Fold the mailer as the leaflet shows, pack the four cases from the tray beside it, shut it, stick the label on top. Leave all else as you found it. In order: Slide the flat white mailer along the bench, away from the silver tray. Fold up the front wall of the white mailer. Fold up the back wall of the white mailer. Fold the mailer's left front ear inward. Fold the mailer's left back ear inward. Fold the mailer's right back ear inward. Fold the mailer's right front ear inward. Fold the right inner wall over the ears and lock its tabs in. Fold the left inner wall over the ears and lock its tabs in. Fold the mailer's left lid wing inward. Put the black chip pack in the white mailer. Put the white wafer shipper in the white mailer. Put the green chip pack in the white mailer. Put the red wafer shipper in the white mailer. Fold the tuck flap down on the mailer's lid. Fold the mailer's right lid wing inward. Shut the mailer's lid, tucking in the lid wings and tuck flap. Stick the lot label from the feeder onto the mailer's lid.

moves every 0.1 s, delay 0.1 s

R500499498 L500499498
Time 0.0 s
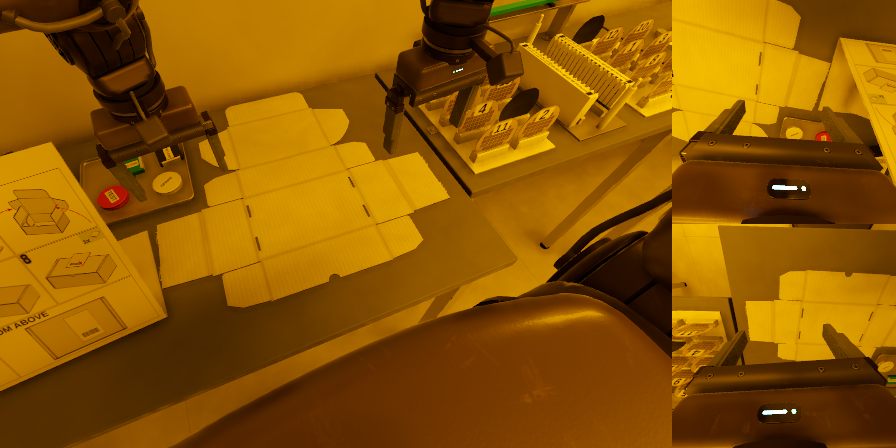C557 R532586340500600500411500455110e589500292 L442596328500600500411500455110e410515262

B495497494
B485491481
R502499498 B474485468
B471484464
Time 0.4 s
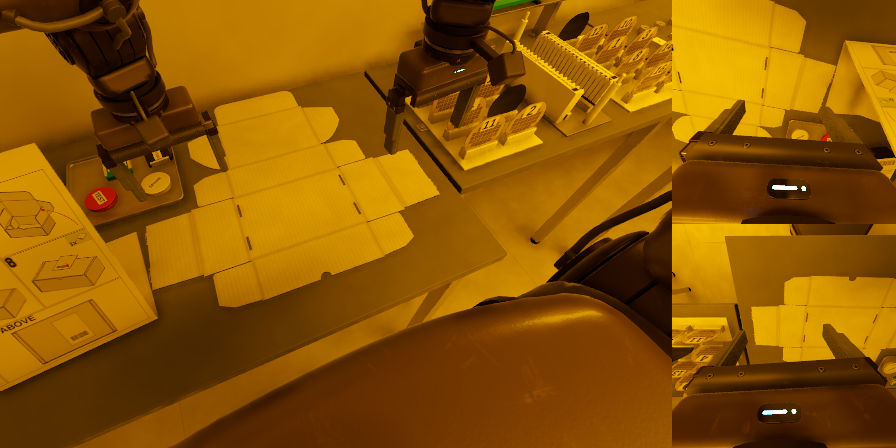C557 R533586339501600499411500455110e591500290 L443596328501600499411500455110e412514260

B478488473
hold
hold
L488505503
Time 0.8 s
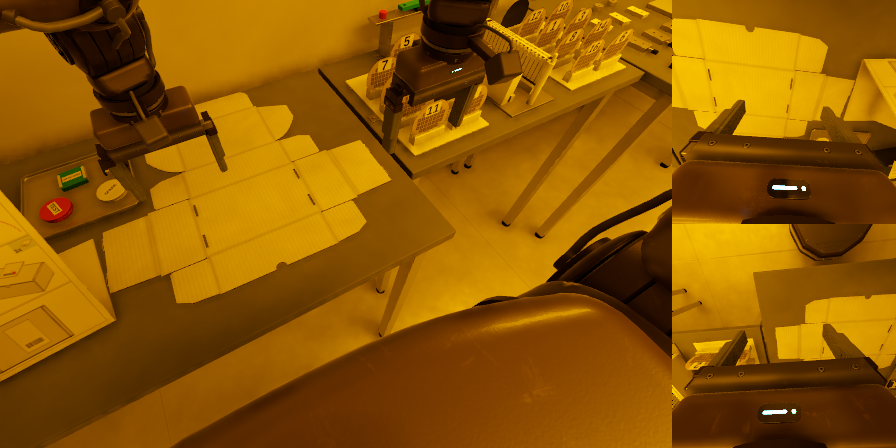C557 R530586341499600500411499455110e585500293 L441595329499600500411499455110e407515263

hold
hold
hold
hold
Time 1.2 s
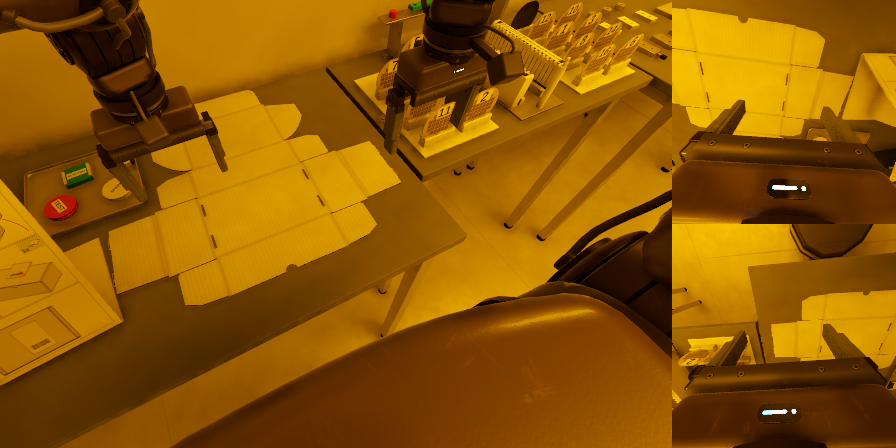C557 R532586340500600500411500455110e589500291 L443595328500600500411500455110e410514262

hold
hold
hold
R500498498 L501498498
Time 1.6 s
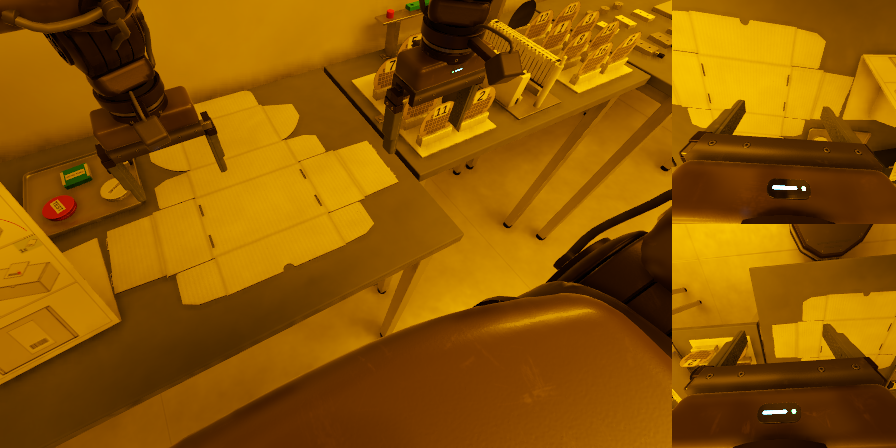C557 R532586340500600500411500455110e589500292 L442596328500600500411500455110e410515262

R501494498e499495501 L502493498e502496502
R501487498e498488502 L501487498e502489502
R500481498e498481502 L499481498e502483502
R499475498e497478501 L499476498e502479501
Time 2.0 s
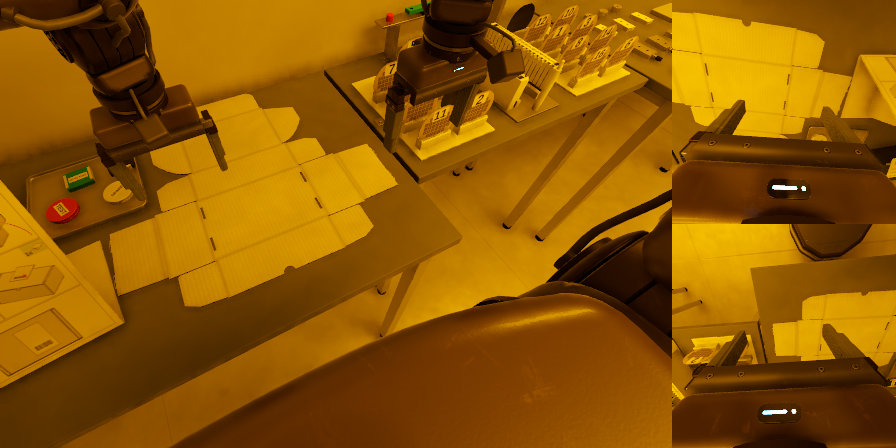C557 R532585340500600500411500455110e588500291 L442595328500600500411500455110e410514262

R499474499e497477501 L499474499e503479501
R500478499e497479502 L500478498e502481502
R500480498e498480502 L500481498e502482502
R500481498e498481502 L500481499e502482502
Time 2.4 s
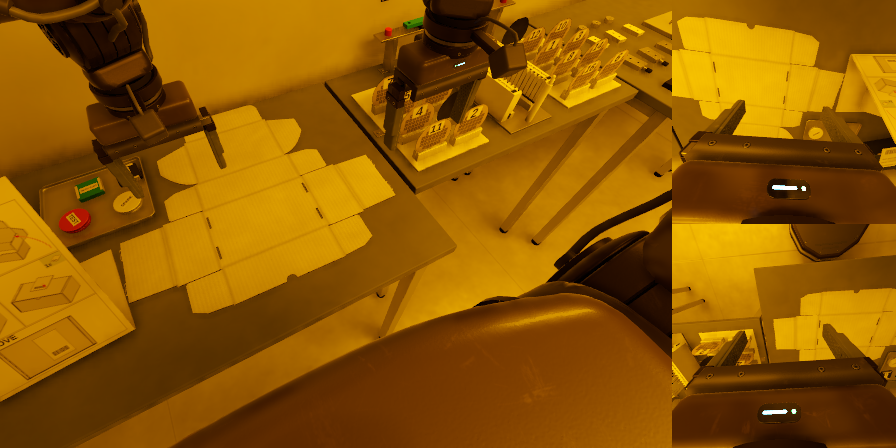C557 R532584340500600500411500455110e588500291 L442594328500600500411500455110e410514261

R500481498e498480502 L500481499e502482502
R500480498e498480502 L500480498e501481502
R500478499e498479502 L499479498e501481502
R500478499e497479502 L499479498e502481502
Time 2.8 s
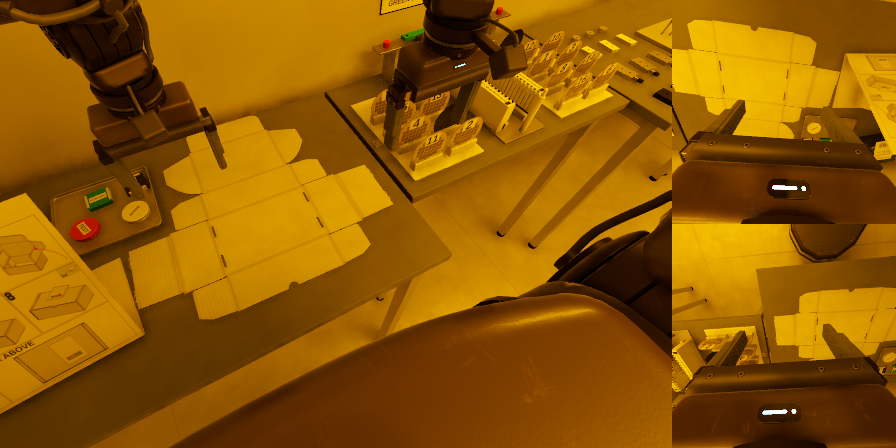C557 R532584340500600500411500455110e589500291 L442594328500600500411500455110e410514261

R499481498e497480503 L500482498e502482502
R499486498e498482505 L500486498e501484503
Re498489504
hold
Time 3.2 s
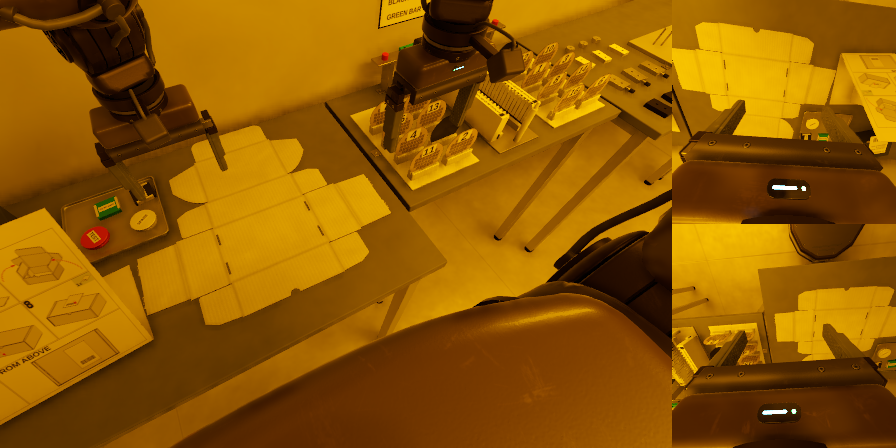C557 R532586340500600500411500455110e589500292 L442596328500600500411500455110e410515262

hold
hold
hold
R498502499505494508500 L494510493507509499495e483500488
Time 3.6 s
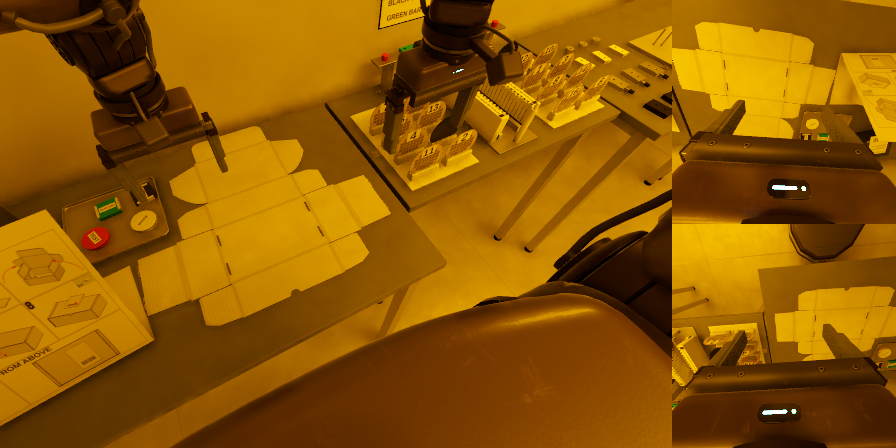C557 R532586340500600500411500455110e589500291 L442596328500600500411500455110e410514262

R494507499510487516496 L490522488513518498487
R491509499511485518500 L492523485515521499500
R488509500510485517500 L495521486515520500500
R487510502509485516500e526541492 L496522488515519500500
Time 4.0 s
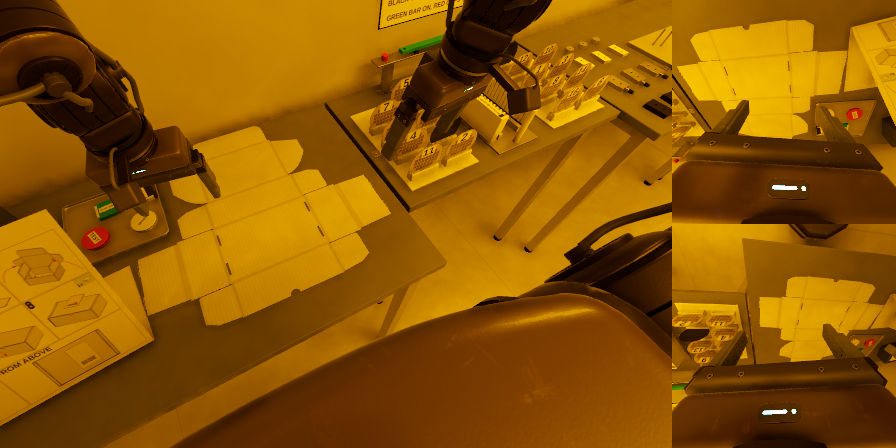C557 R528590341473596512424487436109e606519287 L439605324504598520402508484097e394518251

R482513504510482517500e519528487 L496524487517520502492
R470519507514476520496e512523492 L498528481522526505500
R463524509515472520493 L503529477526529507492
R463525510513474516500 L506525477526525508500e474526464
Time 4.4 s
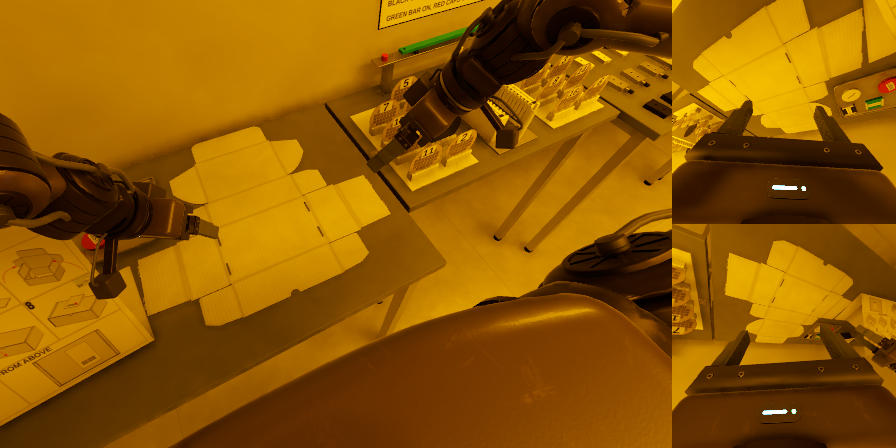C557 R516598345443581514457485411099e612531285 L439618316512587548403501523081e380527236

R465525512511477512497 L508521480525522508492e480528467
R469523513510480508500 L510517482523520509500
R473520511509483504500e483569528 L510514482520517509500
R475518508508484503500e477557526 L511512481519515508500
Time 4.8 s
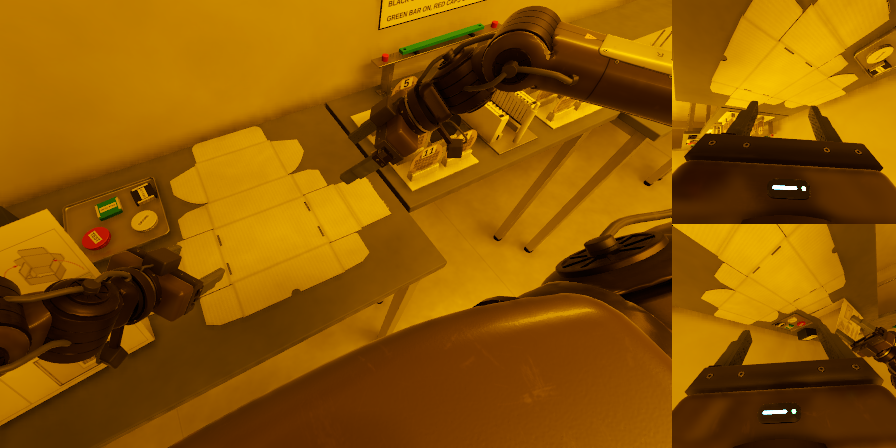C557 R502609351430571505488496401096e608556297 L443626307520569570415477548073e372539222

R474517507508484502497e473547523 L511511480520515508492
R473519508508484500500e468539524 L512511479521515509500
R473520510509484499500e464532525 L513511478521515510500e500539486
R472521512509483499497e461525525 L515512477522516511492e503542484
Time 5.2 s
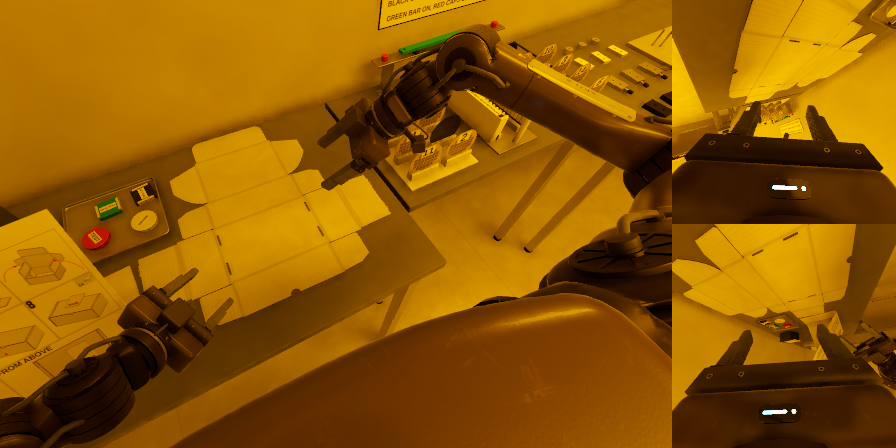C557 R490617356428570496514508401093e595573308 L448632298530549582431452554065e370555214

R468525513511479497500 L520514471526518514500e506544492
R464529516515475495497 L526516464531519518492e509547495
R463532517517472492500 L530517459532518520500e513549490
R464533518519469489496 L532517457531516520493e516546484
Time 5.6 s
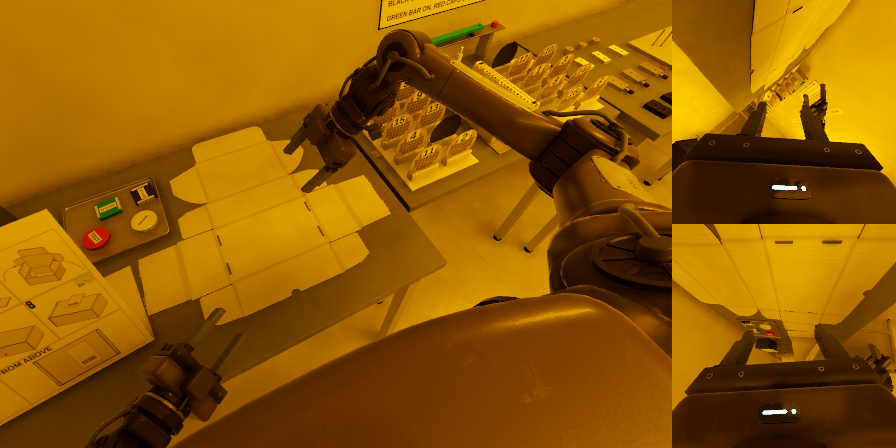C557 R475631364438577485550524417087e571578322 L459639283545522587462417540049e374575209

R468531517521467488500 L535518457529514521500e519543482
R474529516522465486497 L538520458528511523500e522541481
R482524513522464485500e430472507 L532527468522508519500e524538483
R488518512522464485497e439469501 L521538482514505512500e526534486
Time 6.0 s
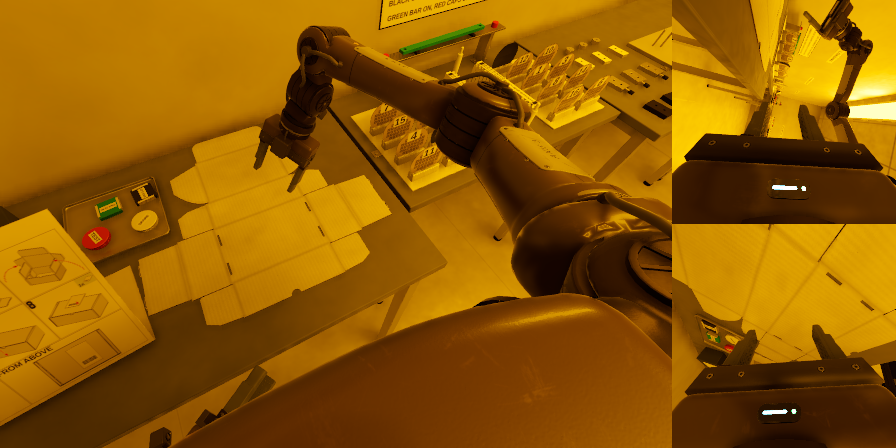C557 R463644371465592485589528465080e539568330 L473649266556502583495400506042e384593201

R495512512521464486500e449476495 L508544491507502506500e525529491
R498507510520463486500 L498545495502501502497
R501509505517465487500 L496532497500500501497
R503511503514469489500 L498512499499500500497
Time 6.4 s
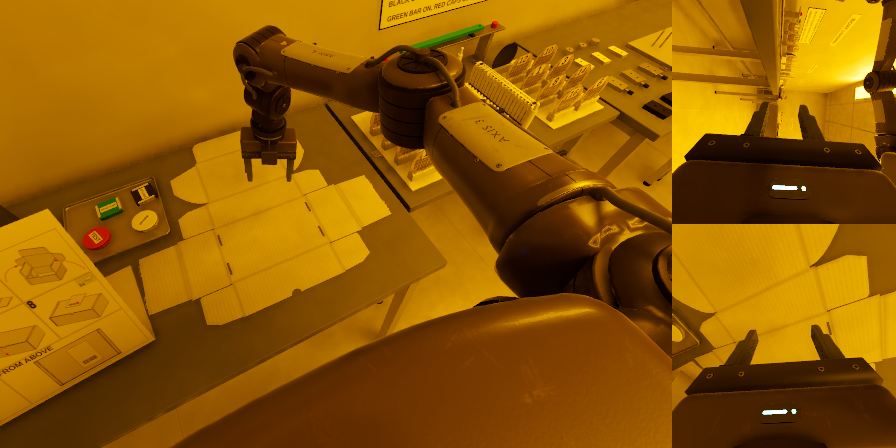C557 R462649376490600501597509524077e522561328 L474667264557499582500400499042e394604198

R503509501509480493500 L501502499499500500497
R503504499504493497497 L501500500
R502500499501499499497
R502499499500500500497
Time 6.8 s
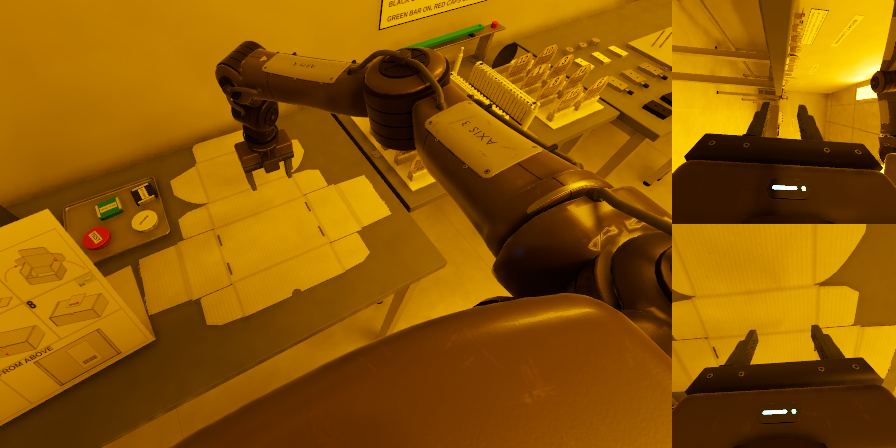C557 R462651376497600508591499542075e520561327 L474668264557500582500400500039e394605198

hold
hold
L501499499
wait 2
R503499497 L502499499
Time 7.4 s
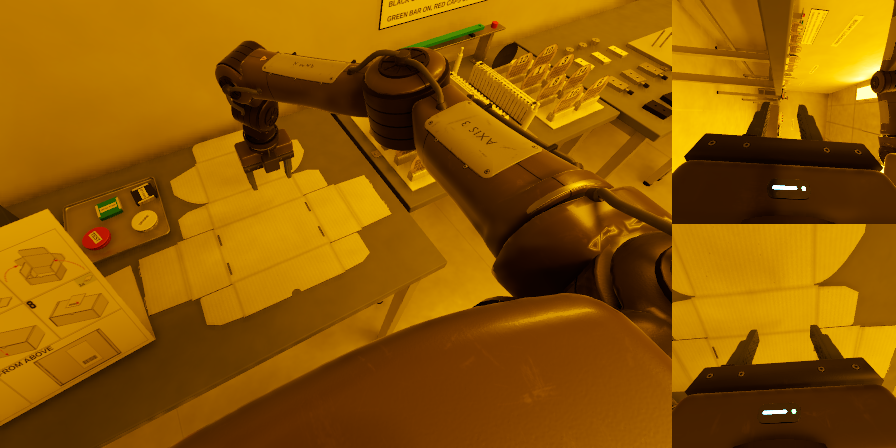C557 R462651376497600508591500542074e521561327 L474667264557500582500400500039e394604198

hold
hold
hold
R502519499
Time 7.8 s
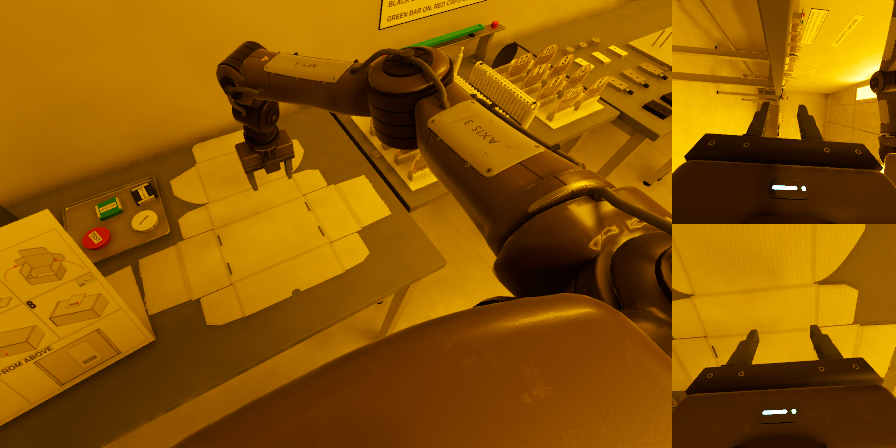C557 R463651376497600508591500542074e521561327 L474667264557500582500400500039e394604198

R501538499
R501539499
R501529499
R502516498
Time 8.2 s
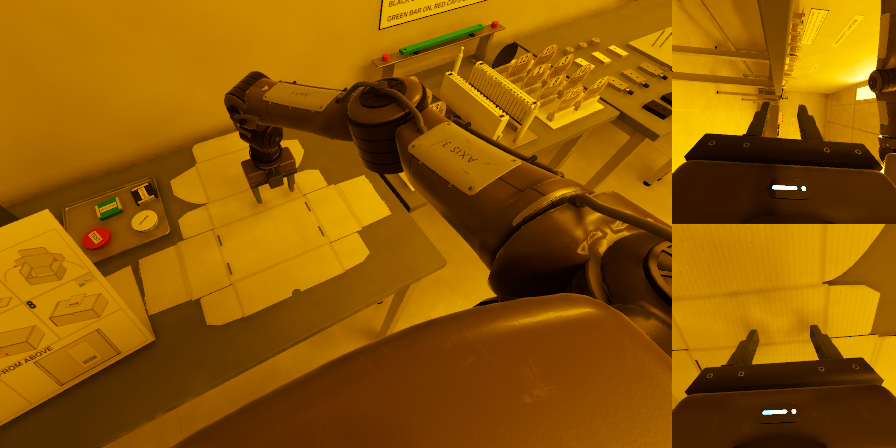C557 R463667376497600508591500542074e515569323 L474667264557500582500400500039e394604198

R503505498
R508505494500501500500
R515505488500502500500
R522506483500503499500
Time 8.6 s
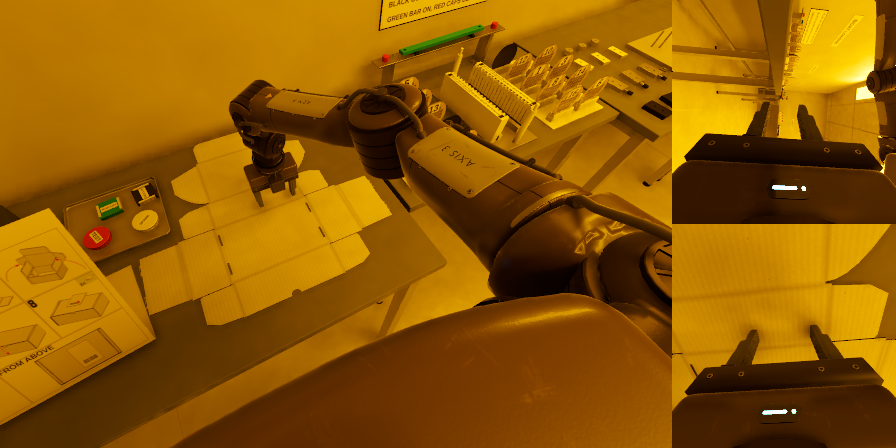C557 R465667375496599509591500540074e521569326 L474667264557499582500400500039e394605199

R527505479499505499500
R529505476499505499500
R528506476499504499500
R528506478499504499500
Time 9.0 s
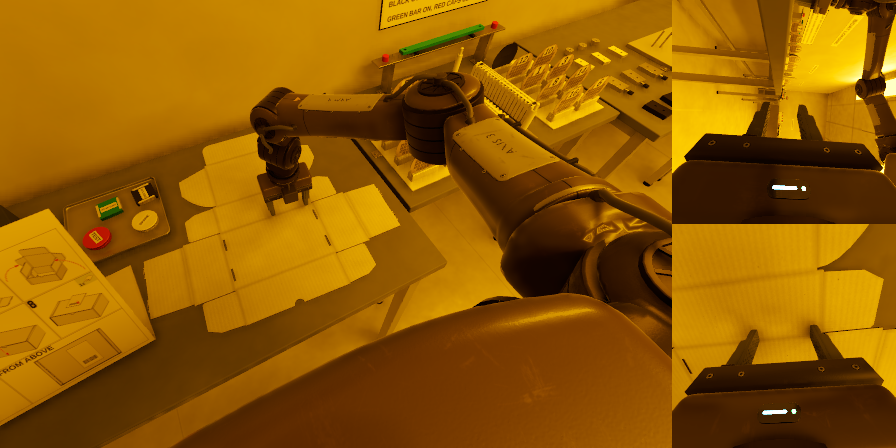C557 R473667366496599510594500534074e537569330 L474667264557500582500400500039e394605199

R528506478499505499500
R528506478499505499500
R528506477499505499500
R528506477498505499500
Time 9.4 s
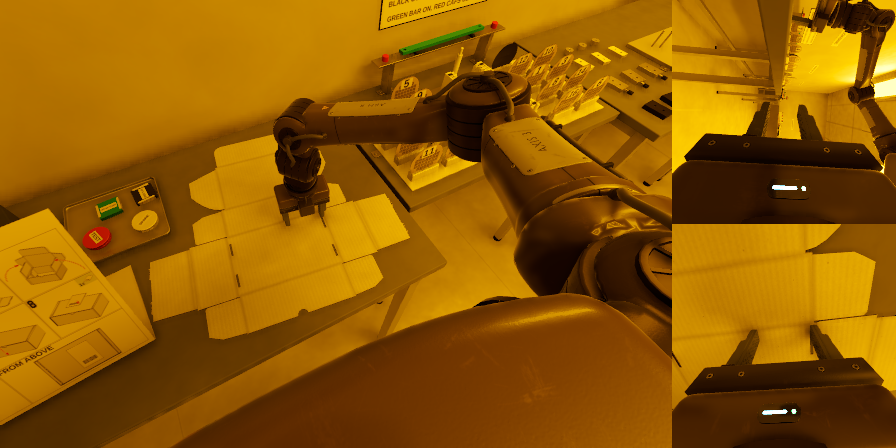C557 R483667358497599511596500527074e551569330 L474667264557500582500400500039e394604199

R527506477498505499500
R527506478499505499500e524500497
R528506478499504499500e522498497
R528506477498505499500
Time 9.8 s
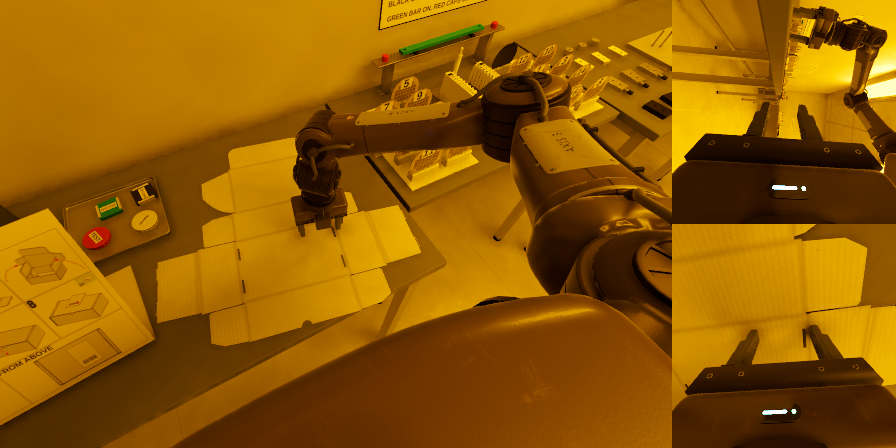C557 R493667350498599510598500520074e561568329 L474667264557500582500400500039e394604199

R528506477498505499500
R528506477499505499500
R528506477499505500500
R524506480498504500500
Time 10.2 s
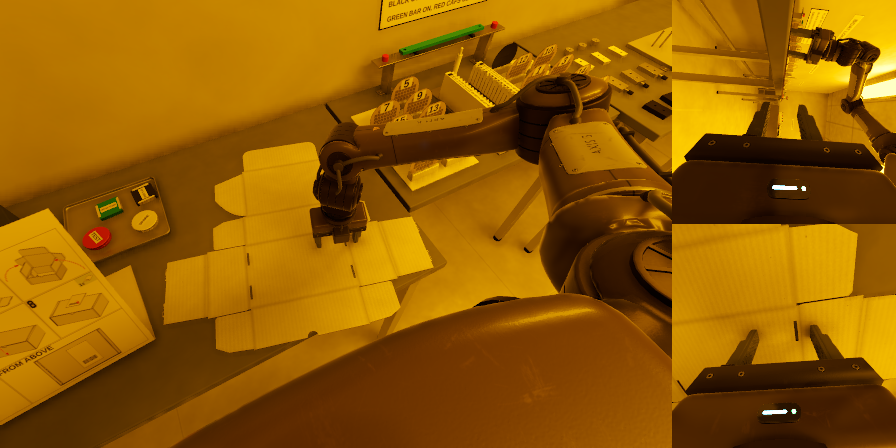C557 R503667341498599511599501513073e572568326 L474667264557500582500400500039e394604199

R520506484498503499500
R512506489
R507506493
hold
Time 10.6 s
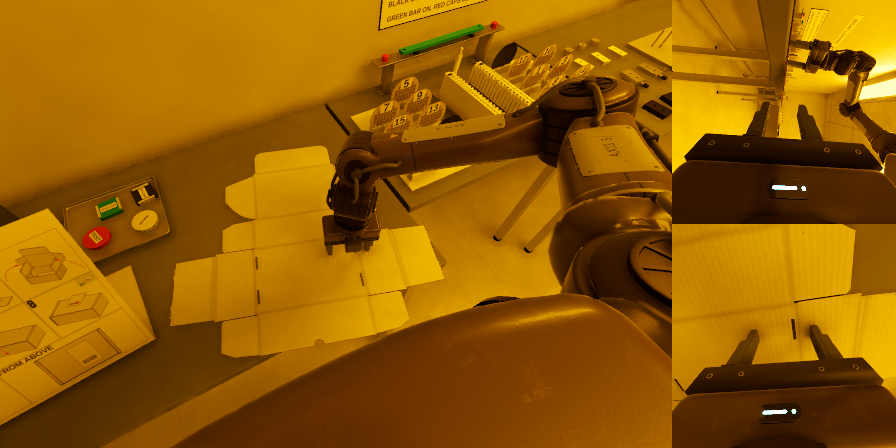C557 R507667338499599510599500510074e575568324 L474667264557500582500400500039e394604199

hold
R509506491
R515506485499501499500
R520506480
R522506477499501500500
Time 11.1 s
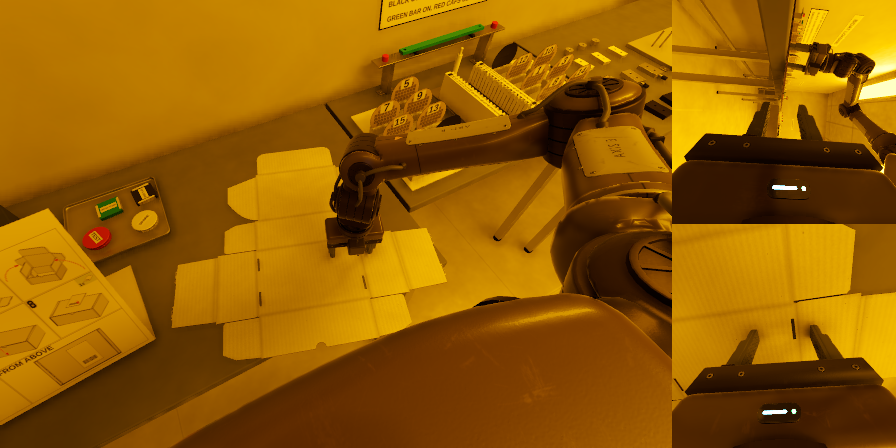C557 R510667335499599510600500509074e579568322 L474667264557500582500400500039e394604199

R523506476
R523506476499502500500
R523506476
R522506476
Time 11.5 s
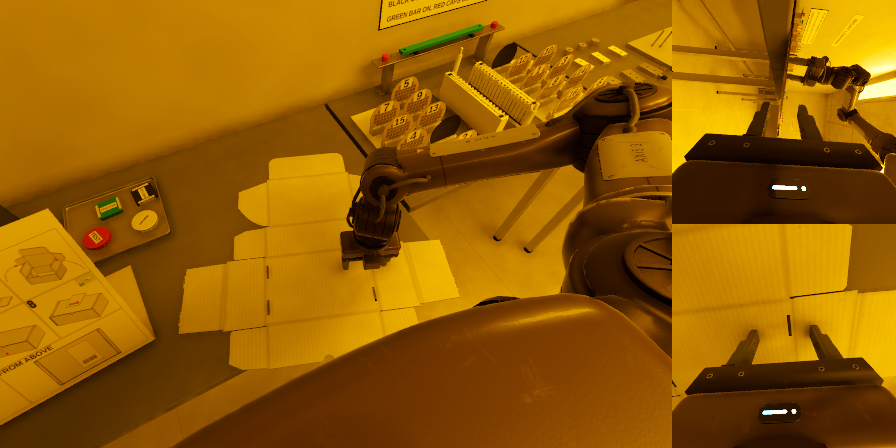C557 R517667326499599511600500507074e587567318 L474667264557500582500400500039e394604199

R519506479498501500500
R516506483
R511506488
hold
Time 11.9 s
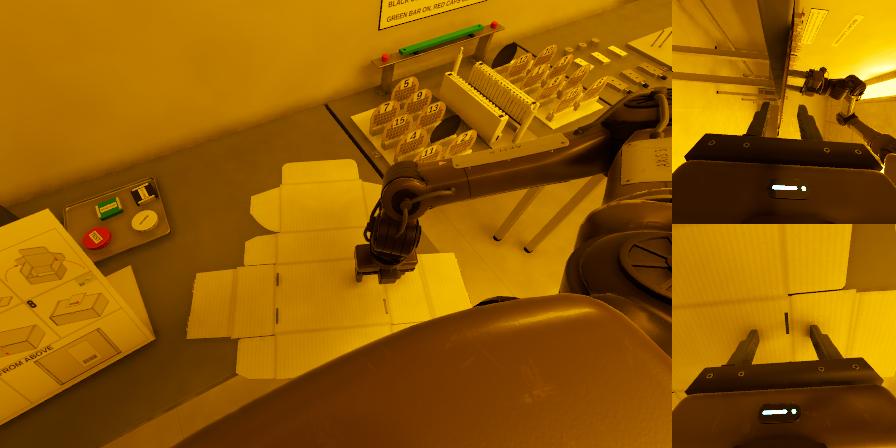C557 R523667320499599510600500506074e591566315 L474667264557500582500400500039e393604199

hold
hold
L511499512500503500500
L522499524500506500500
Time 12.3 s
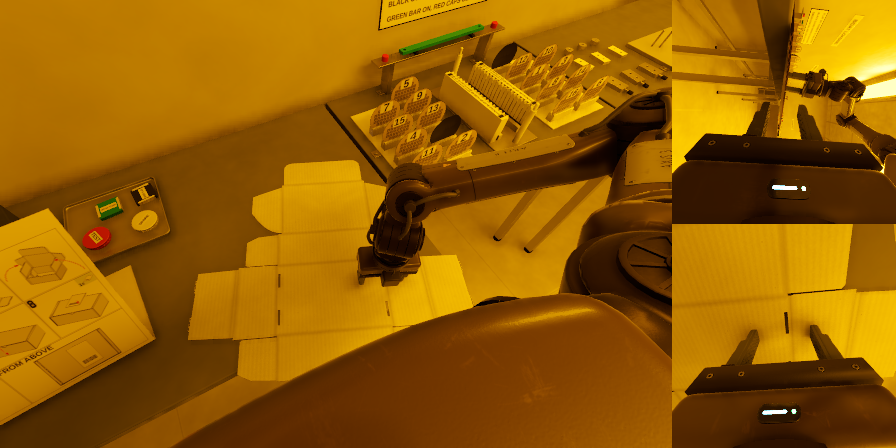C557 R523667320499599510600500506074e592566315 L476667266559499581500400500039e394605201

L525500529
L523500527
L519499523
L513500517500501501461
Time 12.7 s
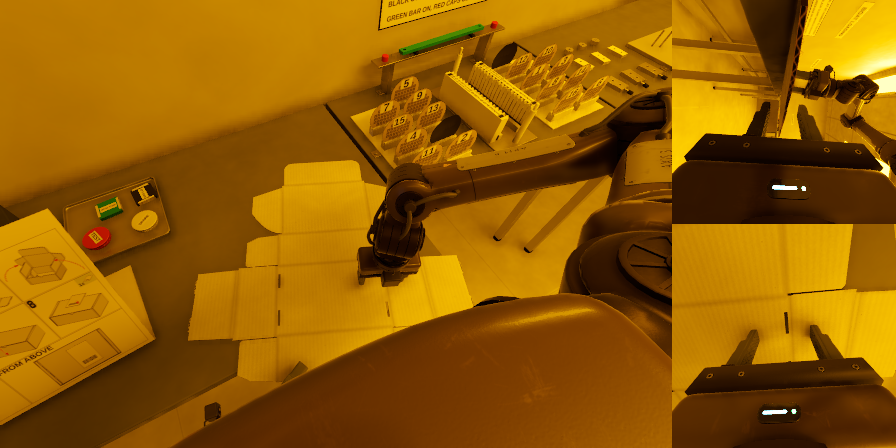C557 R523667319499600510600500506074e591566315 L486667278562499579500400500039e398609208

L507500508
L503499502500500500500
hold
hold
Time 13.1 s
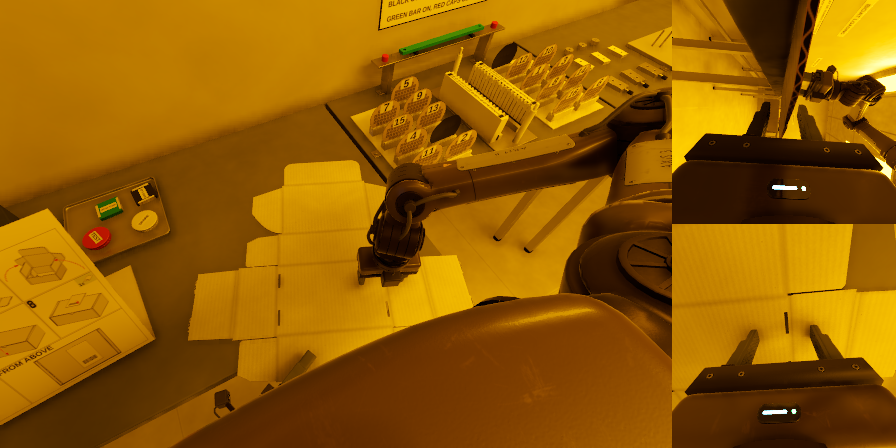C557 R523667319499600510600500506074e591566315 L488667280562500578500400499026e399610209

hold
hold
hold
L500498500499500500500
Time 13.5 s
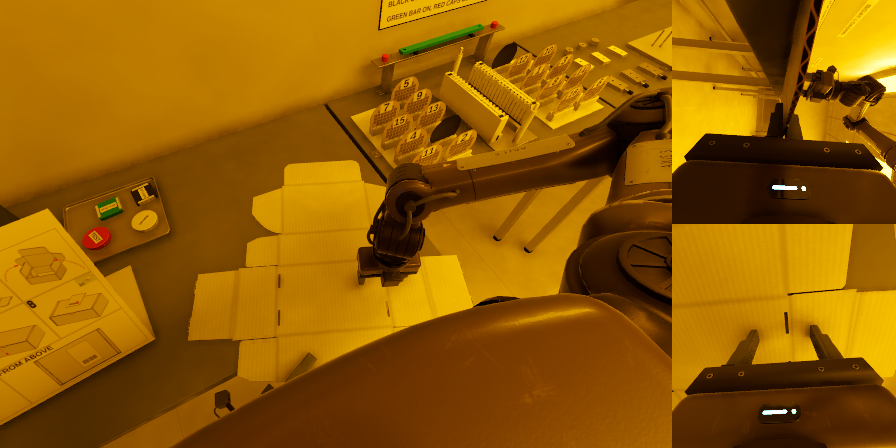C557 R523667319499600510600500506074e591566315 L488667280562500578500400500002e399609209

L500496500491500499500e489491504
L500493501483500498500e479482505
L500490503473500497500
L500487504466500497500
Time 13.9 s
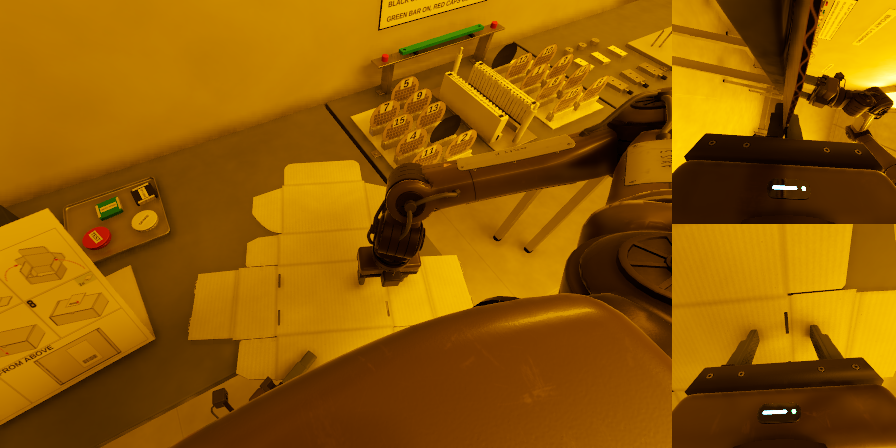C557 R523667319499600510600501506074e592566315 L488665281562520576498404526002e390602211

R504506496499500499500 L500487506464500497500
L501488508463500496500
L501489509463500496500e485472526
L501490511463500496500
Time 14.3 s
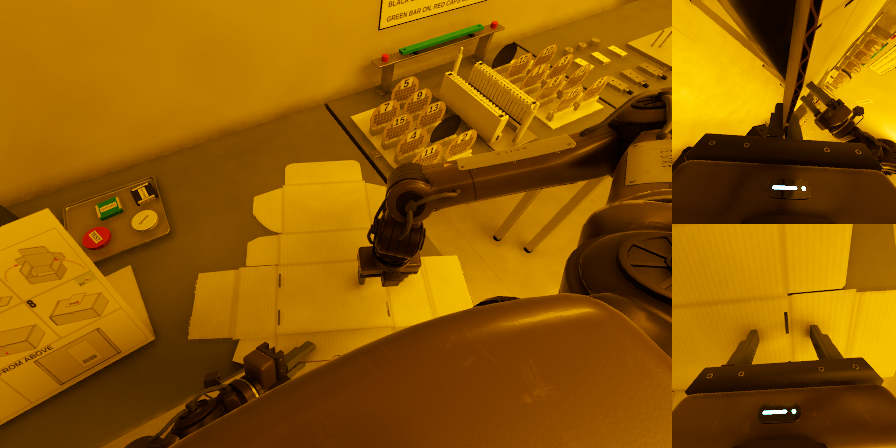C557 R523667319499600510600500506074e592565315 L487659284564555554496433574002e381588217

L501492512463500496500
L500494513463500496500
L500497514462500497500
R503504498 L500499515462500497500e521490553
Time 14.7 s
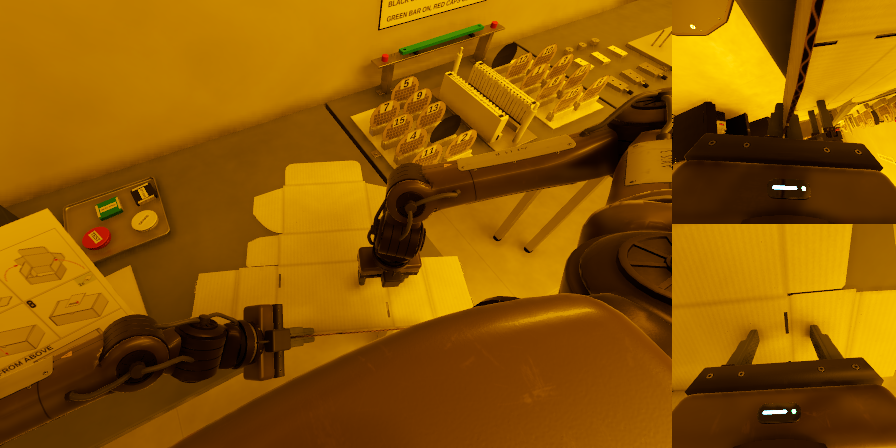C557 R523667319499600509600500505074e591566315 L487656289566573515495484599002e383581237

R505495501 L500502514462499497500e527493550
R508484504500499500500 L500504514462499498500
R510473508500497505500 L500506512463500498500
R513468510499494510494 L500508510464499498500e551495549
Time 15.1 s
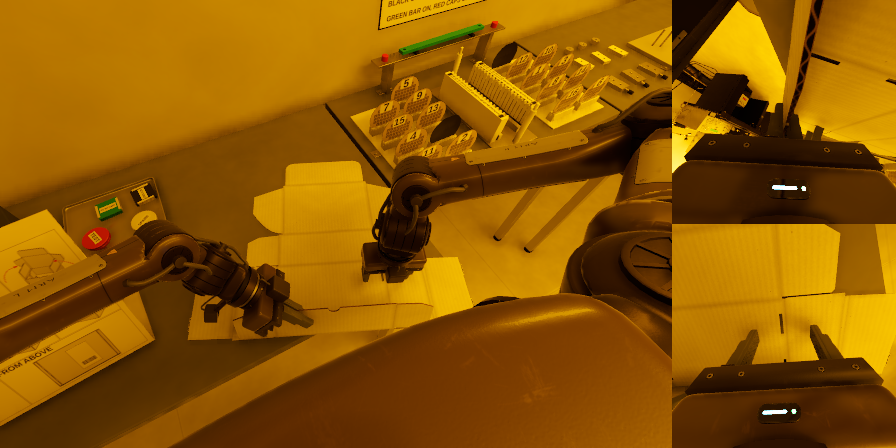C557 R526661320496600509600503507074e597561310 L486657295569567473496541591002e398579257

R517469511498491516500 L500508507470499498500e552493543
R519471513498489522489 L501506505478499499500
R520472513498488524500 L501500500494499500500
R519472513498488524495 L501494495510500501500
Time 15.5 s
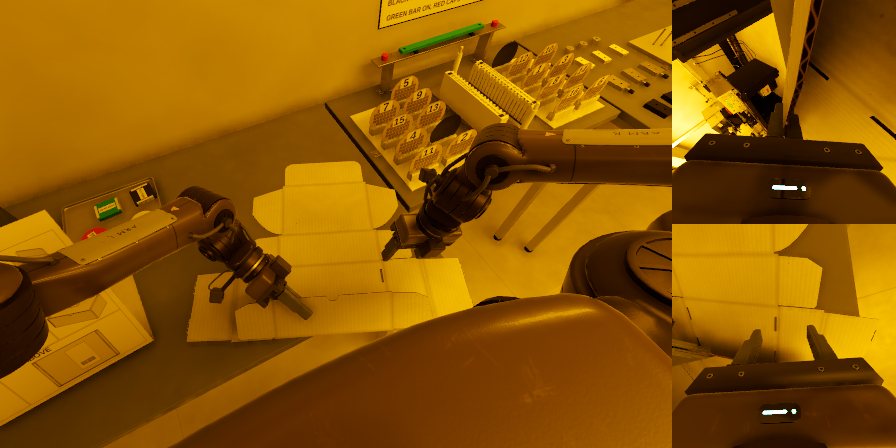C557 R534648326466594503592532522063e613549286 L486658297570555454496567574002e413577268

R516473511497488524500e512491470 L499488490521500502500e458506470
R515477510495489524497e506498484 L499483488527500502500e454506461
R515483509493492523500 L500474489524500502500
R514489507491494522500 L502465489518500502500
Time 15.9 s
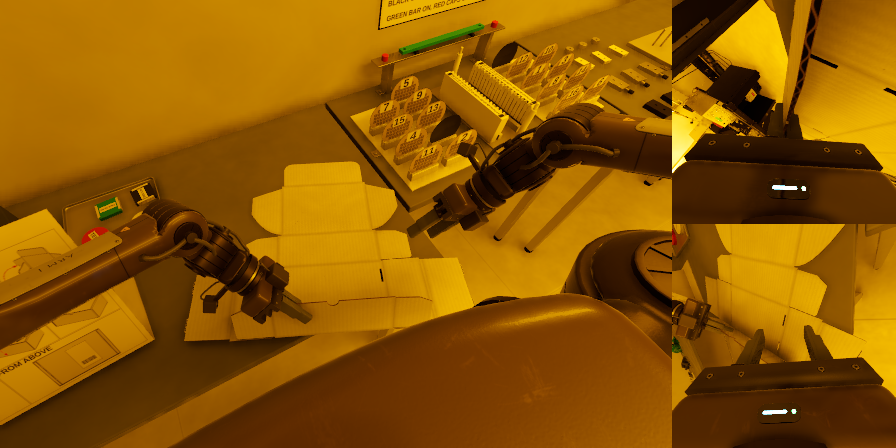C557 R543638332435576490570564531056e617547278 L486651294568569477494537593002e394578254

R511495505488495521500 L503459490513500501500
R507500503485496520500 L502457489510501500500
R503506502483498519500 L501456488509501500500
R501509501482499518500 L500456489509501500500
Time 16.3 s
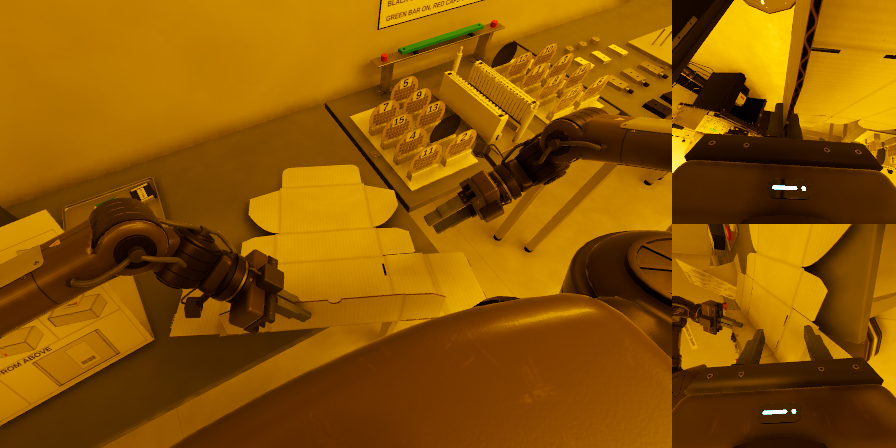C557 R546638334416548473544588518056e612551289 L486632289567573490493519598002e384572246

R501509500483499515500 L500462490507501500500
R501508500486500512500 L501470491506501500500
R501507500488500511500 L501473492506500500500e494487495
R501506499488499510500 L501474492505500500500
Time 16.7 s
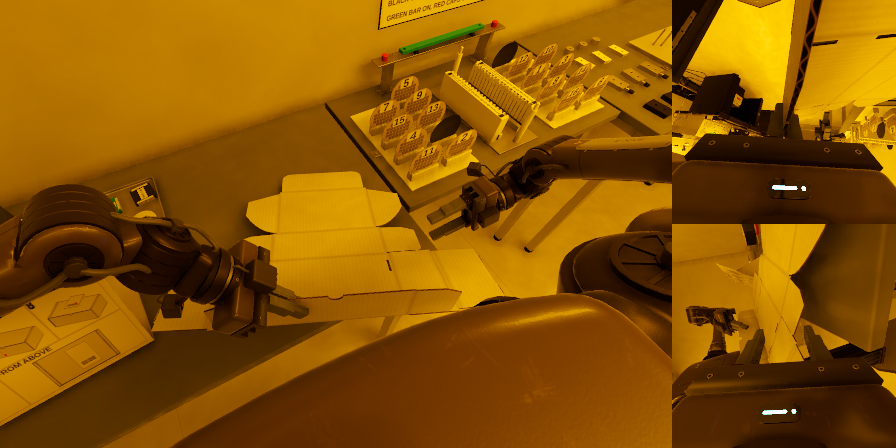C557 R547642335409522464524597498056e606559299 L487618286567574498493508599002e381566242

R502506499488499510500 L501475493505501500500
R501505500492500508500 L500482495504501500500
hold
hold
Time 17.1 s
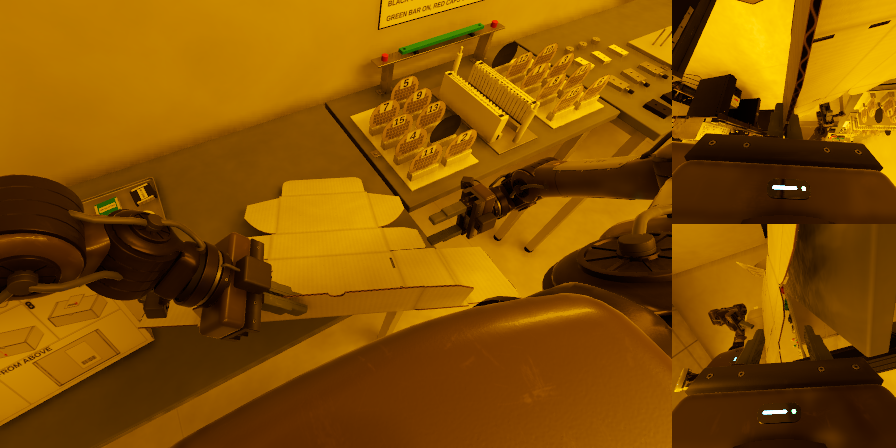C557 R547644335408507462513598486056e602568302 L487610284567575502494503600002e379562241

R500498499500501500500
R500499499
hold
L499500498
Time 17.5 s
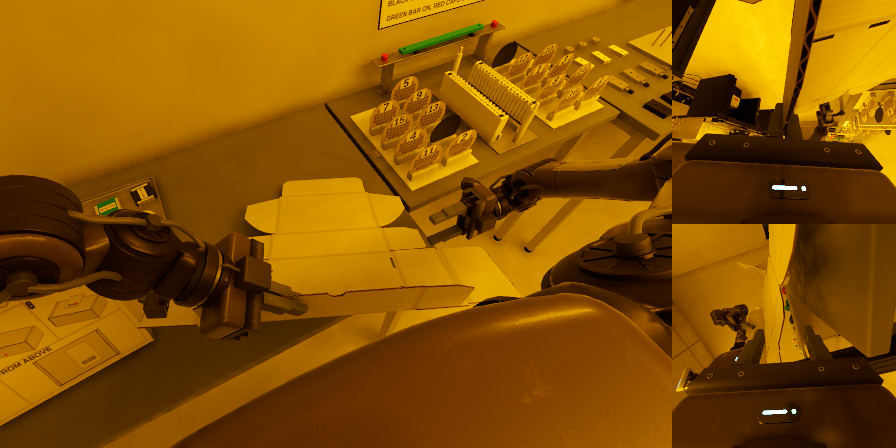C557 R548644335408507462513598486056e602568302 L487610284567574502494503600002e379563241

hold
L499499498
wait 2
R482500499500500501494
R462501500500501502500
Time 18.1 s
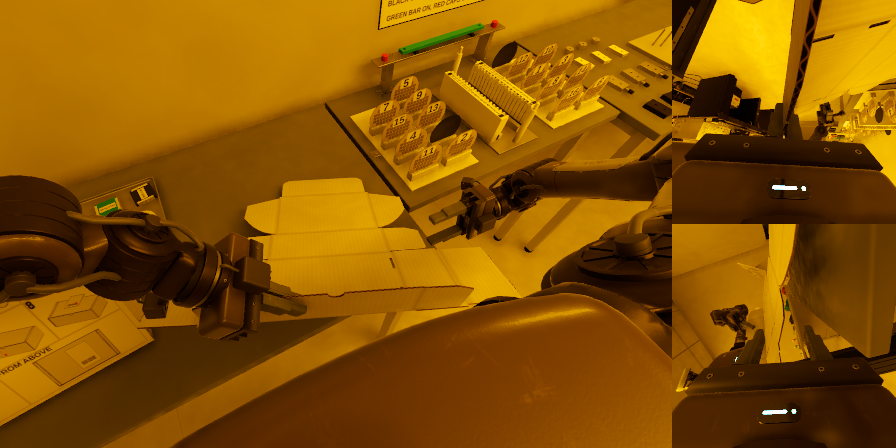C557 R547644335408507463513598486056e602569302 L487610284567574502494503600002e379563240

R448501499500501504500
R444500499500501505500
R457499496500501504500
R476499494500501503460
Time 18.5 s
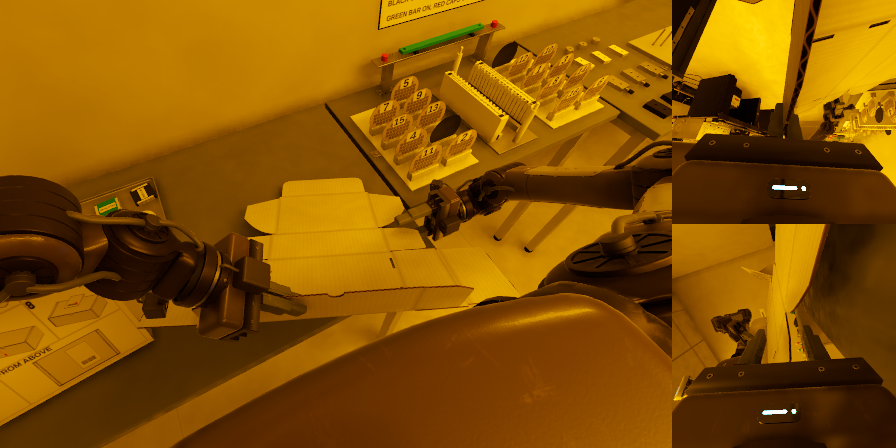C557 R525645336407501463507599485050e599577302 L487610284567574502494503600002e379563240

R490499495500501502460
R497499498500500501463
R500499499500500500500
hold
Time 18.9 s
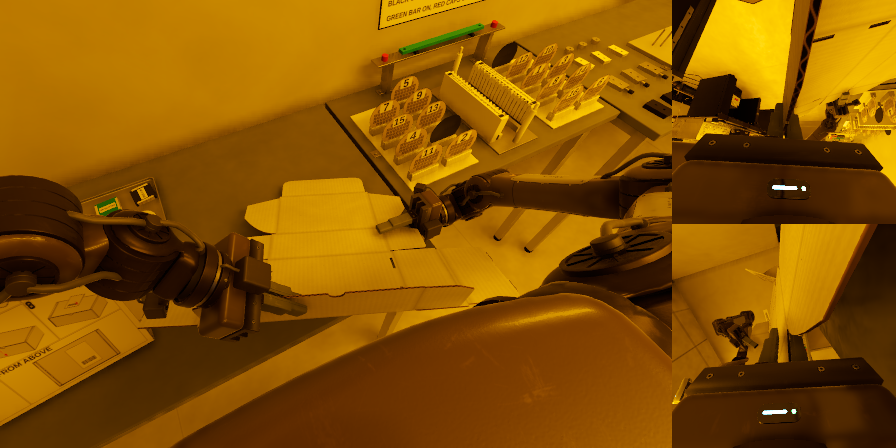C557 R520645335407498464504599485006e598578302 L487610284567575502494503600002e379563241

hold
hold
hold
R500502501509500500500 L499509498502500500500
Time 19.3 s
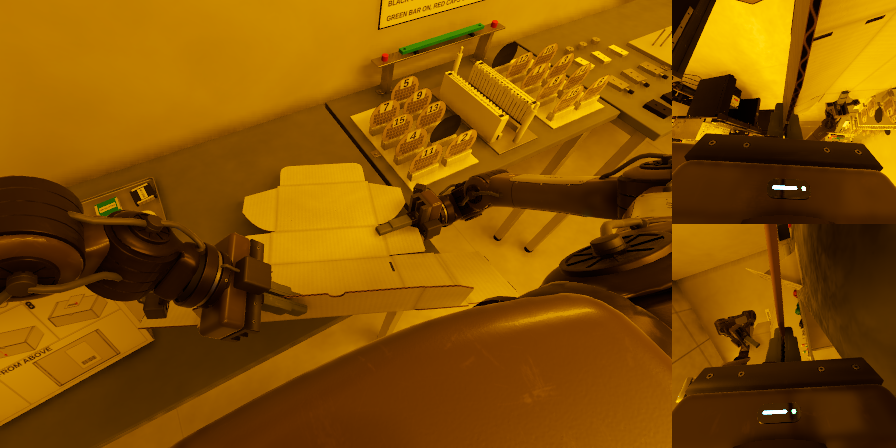C557 R520645334407497464503599483003e598579302 L487610284567575502494503600002e379563241

R500503504517500500500 L499520499505501500500
R499504507524500501500 L499529500508501500500
R498505508529500502500 L499536500510500501500
R498505507530499502500 L499539501511500501500
